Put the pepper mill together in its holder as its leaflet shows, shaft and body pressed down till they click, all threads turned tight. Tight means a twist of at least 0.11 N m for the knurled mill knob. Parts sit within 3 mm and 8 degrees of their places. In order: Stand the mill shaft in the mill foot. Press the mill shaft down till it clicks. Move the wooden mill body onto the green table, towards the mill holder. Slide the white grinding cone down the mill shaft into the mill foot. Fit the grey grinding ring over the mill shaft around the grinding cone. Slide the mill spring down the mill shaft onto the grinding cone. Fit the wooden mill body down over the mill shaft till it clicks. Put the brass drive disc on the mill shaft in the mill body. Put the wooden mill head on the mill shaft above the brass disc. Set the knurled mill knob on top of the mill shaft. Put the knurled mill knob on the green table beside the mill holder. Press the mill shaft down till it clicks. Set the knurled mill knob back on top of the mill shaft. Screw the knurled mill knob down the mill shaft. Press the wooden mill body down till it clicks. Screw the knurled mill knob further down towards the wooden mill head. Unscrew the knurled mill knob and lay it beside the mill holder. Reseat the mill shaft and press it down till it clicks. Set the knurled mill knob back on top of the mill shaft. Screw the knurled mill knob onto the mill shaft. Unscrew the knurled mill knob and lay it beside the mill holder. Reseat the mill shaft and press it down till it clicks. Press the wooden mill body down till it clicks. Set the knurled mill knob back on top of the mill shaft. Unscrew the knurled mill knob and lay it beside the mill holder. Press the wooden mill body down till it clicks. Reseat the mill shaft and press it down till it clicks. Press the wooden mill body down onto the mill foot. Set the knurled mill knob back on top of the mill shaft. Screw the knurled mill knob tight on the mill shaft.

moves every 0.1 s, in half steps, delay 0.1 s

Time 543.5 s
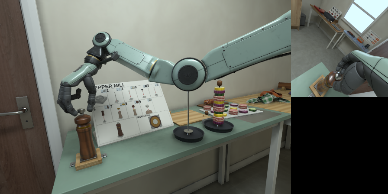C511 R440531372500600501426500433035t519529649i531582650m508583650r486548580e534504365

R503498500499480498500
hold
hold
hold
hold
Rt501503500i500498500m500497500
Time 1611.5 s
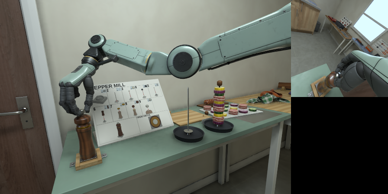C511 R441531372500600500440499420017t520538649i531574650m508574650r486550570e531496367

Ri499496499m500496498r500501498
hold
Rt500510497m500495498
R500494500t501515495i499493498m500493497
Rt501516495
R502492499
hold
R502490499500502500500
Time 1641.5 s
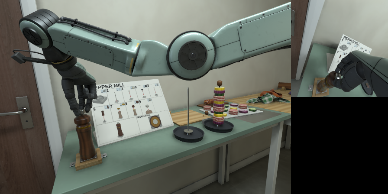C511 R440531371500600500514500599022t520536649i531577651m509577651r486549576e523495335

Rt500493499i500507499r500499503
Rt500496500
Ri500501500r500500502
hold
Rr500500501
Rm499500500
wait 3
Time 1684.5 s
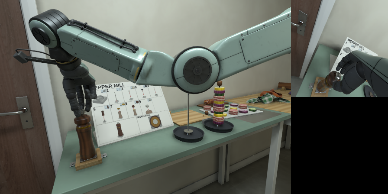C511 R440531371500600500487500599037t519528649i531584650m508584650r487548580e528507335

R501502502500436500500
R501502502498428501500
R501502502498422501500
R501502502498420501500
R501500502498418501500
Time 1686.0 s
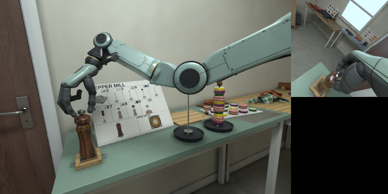C511 R441532372500600500427500432037t519528649i531584650m508584650r487548580e534504365

R502498499498462501500
R502498499500484500500
R500498500500496500500
R500500500
hold
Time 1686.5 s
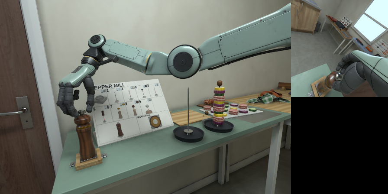C511 R441532371500600500440500420037t519528649i531584650m508584650r487548580e531497367

hold
hold
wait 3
R498502501
hold
hold
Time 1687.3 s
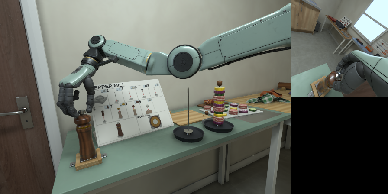C511 R440532371500600500440500420037t519528649i531584650m508584650r487548580e531497367

hold
Rt500504500i500496500m500496500
R501500502t500506499i500498500m500498499r500500499
Rt500506499i500498500m500498499r500501498
Rt500501500i500498500m500498500r500500501
Rt500499500r500500501
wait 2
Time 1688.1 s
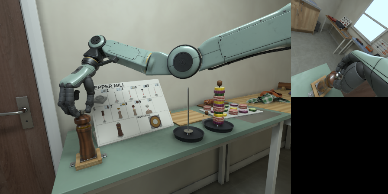C511 R440532372500600500440500420028t519533649i531580650m508579650r487548580e531497367

hold
hold
hold
hold
hold
R502498499
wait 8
Rt500502500i500499500m500499500
Rr500500499
Ri500499500r500500499
Ri500499500m500499500r500500501
Rr500500501
hold
hold
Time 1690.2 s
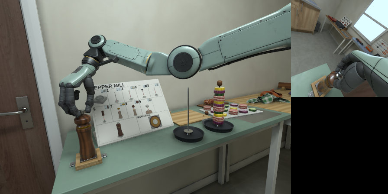C511 R441532372500600500440500420022t519536649i531577650m508577650r487548579e531497367

Rt500502500i500499500m500499500
Rr500500499
Ri500499500
Ri500499500m500499500r500501500
Rr500500501
hold
hold
Rt500502500i500499500m500499500r500500499
hold
Ri500499500
Ri500499500m500499500
Rr500500501
hold
hold
Rt500503499i500498499
Rr500500499
Ri500499500r500500498
Rm500499499
Rt500502500
Rr500500499
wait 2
Rt500503499i499498499r500500499
Rm500499500
Rr500500498
hold
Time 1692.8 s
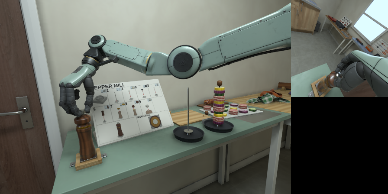C511 R441532372500600500440500420018t519538649i530575650m508575650r487549576e531497367

R500500500
hold
hold
Rt500505499i500498500m500498500r500501499
Rt500506499i500497500r500501498
R500498500m500498499r500501497
hold
Rm500498499r500501498
R500498500
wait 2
Rt501507498i499496499m500497499r500500499
R500496500t501508498m500496499r500500498
Rr500501497
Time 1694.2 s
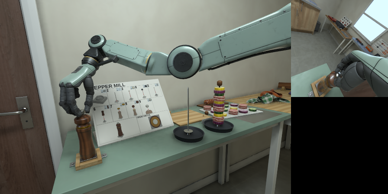C511 R441532372500600500440500420017t519538649i531575650m508575650r487551572e531497367

Ri499496498
Rr500501498
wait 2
Rt501512496i499494498m500495497
R502494499t501515495i499492498m500494497
R502492499t501516495m500493497
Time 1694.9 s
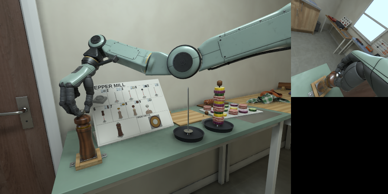C511 R441532372500600500440500420016t520539649i530574650m508574650r487552568e531497367

hold
R500490500500502500500t501515496
R500490500500508500500
R503490500500522500500
R504492499500538500500
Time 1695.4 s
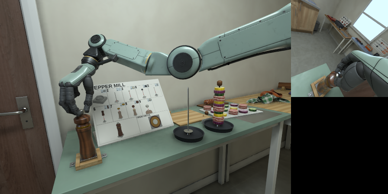C511 R440531372500600500438500422016t520540649i531574650m508574650r487552568e532497367

R502492499500552500500
R502494499500560500500
R503494497500564500500
R502494496500572500500
R500494497503578500500
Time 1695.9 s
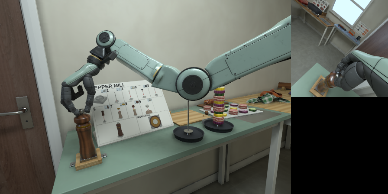C511 R441531372500600499408500462016t519539649i531574650m508574650r487552568e537515361

R500494497503582500500
R502494499502584499500
R502494499502586499500
R500494497502588499500
R500494497502586499500
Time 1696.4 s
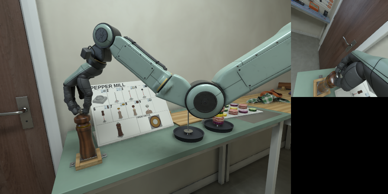C511 R441531371500600499408500539016t519539649i531574650m508574650r487552568e539523348

R500494497503584497500
R500494497503584497500
R500492500503578497500
R500492500503568497500
R502492499502560499500
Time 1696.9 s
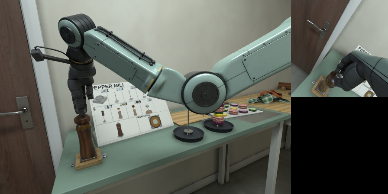C511 R440531371499600499470501595016t519539649i531574650m508574650r487552568e530511336

R502492499502556499500
R502492499502550499500t503515496r500500499
R502492499502542499500
R503492500500528500500
R503492500500512500500
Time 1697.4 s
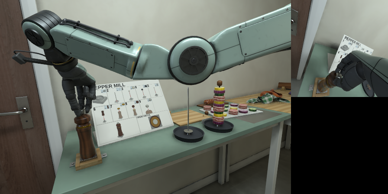C511 R440531371500600500517500599016t519539649i531574650m508574650r487552567e523493335

hold
hold
hold
R502496499500496500500
R503496500500492500500
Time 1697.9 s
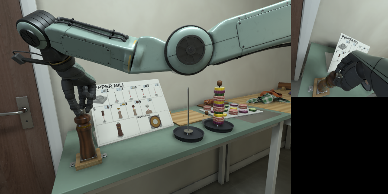C511 R440531371500600500520500598016t519539649i531574650m508574650r487552567e523492335

R503496500500492500500
R501496502500494500500
R500498500500496500500
hold
hold
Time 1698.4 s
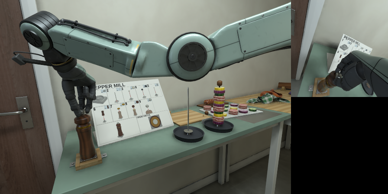C511 R440532371500600500514500599016t520539649i531574650m508574650r487552567e524496335

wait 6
Rt502513496i499493498
Rt502512496i499494498m500494498
Rt502511496
Rt502511497m500495498
Rt501510497i499495498
Ri499495499
hold
hold
Rt501508498i500496499m499496499
Rm499497499
Rt501507499r500500501
Ri499497499
Rt501506498r500499502
hold
hold
Rm501498499r500500501
Rt501506499r500500501
Rt501505499i500498499r500499502
Rr500499502
Rt500504499r500499502
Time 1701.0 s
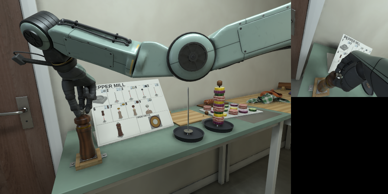C511 R440532371500600500514500599018t520538649i531575650m508574650r487550571e524496335

Rr500500502
Rm500498499r500500502
hold
Rr500499502
Ri499499500
hold
Rt501503499m500499499r500500501
hold
Rr500500501
Rt500503500r500500501
Rr500500501
Rr500500501
hold
Rr500500501
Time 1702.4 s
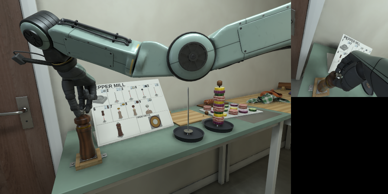C511 R440531371500600500514500599019t520537650i531575650m508575650r487549577e524496335

Rt500502500m500499500
Rt500501500i500499500
Rt500499500i500501500m500501500r500500499
hold
Rt500499500i500501500m500501500
Rt500499500i500502500m500501500
Rt500497500i500504500m500503500
Rt500493500i500506500m500507500r500500501
Rt500493500i500507500m500508500r500500502
Rt500495499i500504500m500505500r500500503
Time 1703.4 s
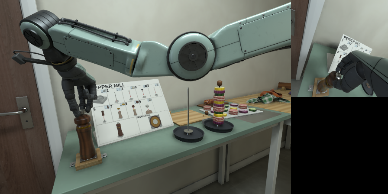C511 R440531371500600500514500599033t520530650i531582650m508582650r487549577e524495335

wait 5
Rr500499501
hold
hold
R500500500500480500500
R502500499500460500500
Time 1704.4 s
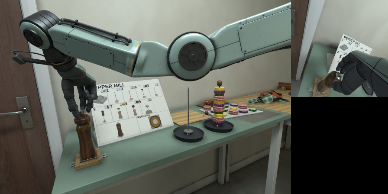C511 R440531371500600500512500599037t519528649i531584650m508584650r487548580e524495335

R503502500500448500500
R501502502500440500500
R501502502500438500500
R501502502498432501500
R501502502498424501500
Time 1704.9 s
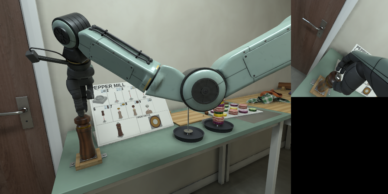C511 R440532371500600500458500591037t519528649i531584650m508584650r487548580e531514337

R501500502500420500500
R501500502500418500500
R501502502497416500500
R501502502497416500500
R500502503498416501500
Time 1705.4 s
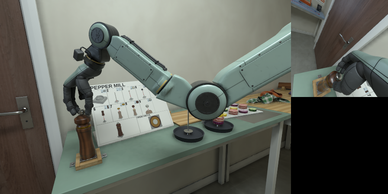C511 R441532371501600501406500534037t519528649i531584650m508584650r487548580e539523347

R500500503496416501500
R500500503496418501500
R500500503497424500500
R500502500497432500500
R500500500497436500500
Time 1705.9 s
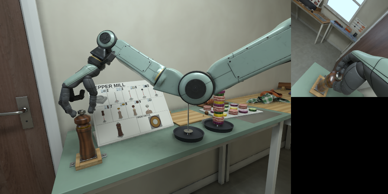C511 R441532371500600501412500453037t519528649i531584650m508584650r487548580e537513362

R498500501497440500500
R498498501499448498500
R500498500499460498500
R503498500498478501500
hold
